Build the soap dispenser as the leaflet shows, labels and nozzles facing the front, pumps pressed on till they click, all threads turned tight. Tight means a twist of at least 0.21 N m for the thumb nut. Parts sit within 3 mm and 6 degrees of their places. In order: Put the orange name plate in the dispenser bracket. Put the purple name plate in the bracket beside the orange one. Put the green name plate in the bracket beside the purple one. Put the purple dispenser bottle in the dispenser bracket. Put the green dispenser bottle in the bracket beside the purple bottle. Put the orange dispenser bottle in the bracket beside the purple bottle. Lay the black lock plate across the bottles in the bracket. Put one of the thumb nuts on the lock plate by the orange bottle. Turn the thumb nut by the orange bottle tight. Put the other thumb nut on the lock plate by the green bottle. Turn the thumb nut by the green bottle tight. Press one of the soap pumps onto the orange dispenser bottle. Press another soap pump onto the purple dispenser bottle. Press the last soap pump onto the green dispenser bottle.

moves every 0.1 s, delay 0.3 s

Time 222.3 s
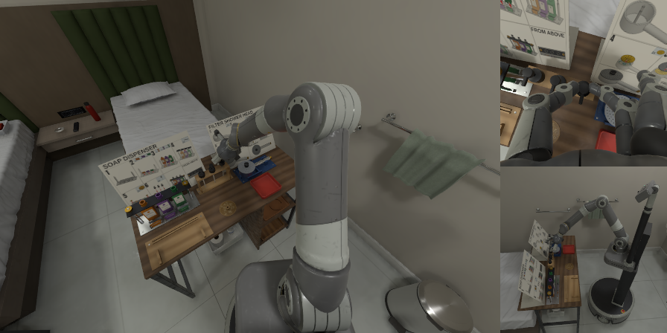C548 R460656417458582538567500574014t500481675i530600675m500518677r470601674e529540325

R498456498i500497501r500497501
R494464496
R484470489
R474474481
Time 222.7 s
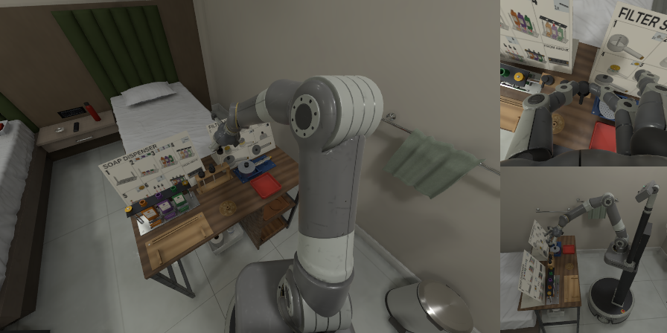C548 R460633417458582538567500574014t500481675i530597675m500518677r470596675e528532312

R465480473
R460485470
R458489469
R458491469
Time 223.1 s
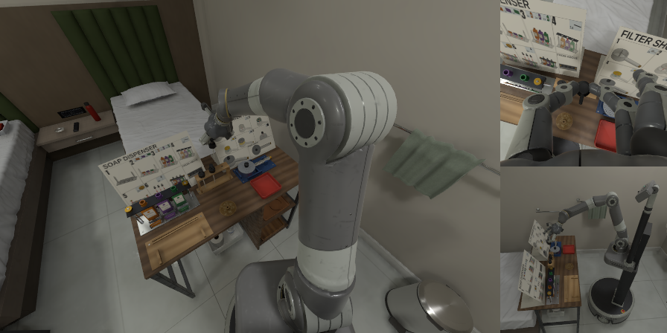C548 R452622411458582538567500574014t500481675i530595676m500518677r470595676e526529305

R457494468500499500500
R457495469
R457497468
R458499468
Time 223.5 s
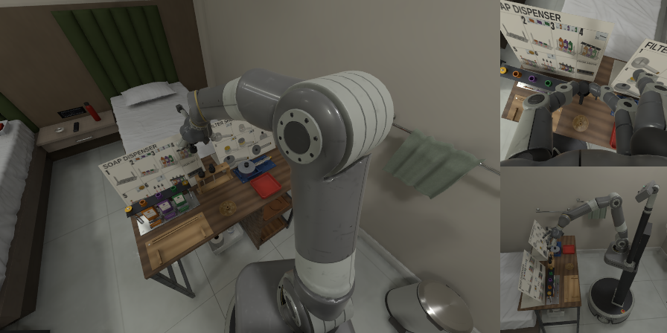C548 R433618397458582538567500574014t500481675i530595676m500518677r470595676e521527298

R458500468501500500500
R457501468e484503499
R457503468
R458506469
